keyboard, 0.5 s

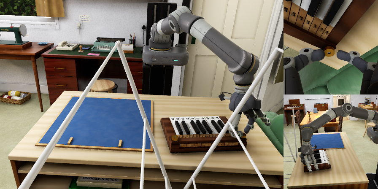R 416 501 752, 15 98 -14, 81 -4 58, 25, tips 0 -25 158, 30 122 159, 0 23 161, -30 125 157. Base. Camera 570, 1 42 91, 100 -3 0

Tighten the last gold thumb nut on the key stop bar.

> a2 q31 x1
